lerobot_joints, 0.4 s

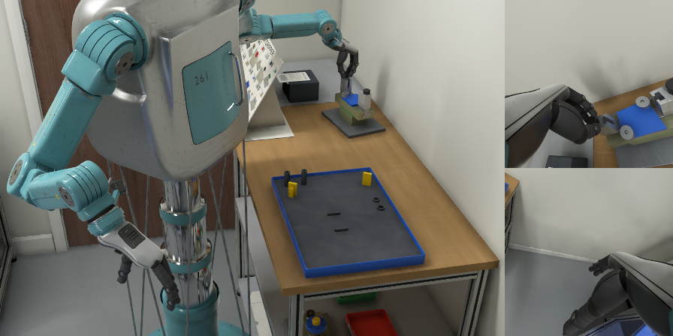R joints -22 29 46 124 53 -83 -15, 287 -482 1093, 0 0 -100, 100 0 0, 96, tips 15 -12 123, 21 106 124, 4 106 125. L joints -34 42 56 73 38 -52 23, 123 782 1006, -1 0 -100, -35 -94 1, 13, tips 17 -34 123, 24 -61 124, 5 -63 125. Torso joints 514. Base. Camera 910 -1150 1888, -44 73 -52, 86 51 -1
{"right_j1.pos": -22.3, "right_j2.pos": 28.8, "right_j3.pos": 45.9, "right_j4.pos": 123.5, "right_j5.pos": 52.8, "right_j6.pos": -82.9, "right_j7.pos": -15.1, "right_grip.pos": 100, "right_thumb_x.pos": 15.0, "right_thumb_y.pos": -12.0, "right_thumb_z.pos": 123.1, "right_index_x.pos": 21.2, "right_index_y.pos": 105.6, "right_index_z.pos": 124.3, "right_middle_x.pos": 4.0, "right_middle_y.pos": 106.3, "right_middle_z.pos": 125.3, "left_j1.pos": -34.1, "left_j2.pos": 41.9, "left_j3.pos": 55.7, "left_j4.pos": 73.1, "left_j5.pos": 38.0, "left_j6.pos": -52.4, "left_j7.pos": 22.9, "left_grip.pos": 13, "left_thumb_x.pos": 17.2, "left_thumb_y.pos": -34.1, "left_thumb_z.pos": 123.0, "left_index_x.pos": 24.2, "left_index_y.pos": -61.1, "left_index_z.pos": 124.5, "left_middle_x.pos": 4.9, "left_middle_y.pos": -62.5, "left_middle_z.pos": 124.6, "t1.pos": 514.3, "forward.pos": 0.0, "left.pos": 0.0, "turn_left.pos": 0.0}

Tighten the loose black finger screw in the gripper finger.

{"right_j1.pos": -22.2, "right_j2.pos": 28.8, "right_j3.pos": 45.8, "right_j4.pos": 123.6, "right_j5.pos": 52.7, "right_j6.pos": -82.9, "right_j7.pos": -15.0, "right_grip.pos": 100, "right_thumb_x.pos": 15.0, "right_thumb_y.pos": -12.0, "right_thumb_z.pos": 123.1, "right_index_x.pos": 21.2, "right_index_y.pos": 105.6, "right_index_z.pos": 124.3, "right_middle_x.pos": 4.0, "right_middle_y.pos": 106.3, "right_middle_z.pos": 125.3, "left_j1.pos": -34.9, "left_j2.pos": 49.5, "left_j3.pos": 57.3, "left_j4.pos": 52.3, "left_j5.pos": 81.9, "left_j6.pos": -51.7, "left_j7.pos": -44.1, "left_grip.pos": 0, "left_thumb_x.pos": 17.2, "left_thumb_y.pos": -58.6, "left_thumb_z.pos": 112.2, "left_index_x.pos": 21.9, "left_index_y.pos": -49.6, "left_index_z.pos": 119.8, "left_middle_x.pos": 5.7, "left_middle_y.pos": -48.6, "left_middle_z.pos": 118.2, "t1.pos": 514.2, "forward.pos": 0.0, "left.pos": 0.0, "turn_left.pos": 0.0}
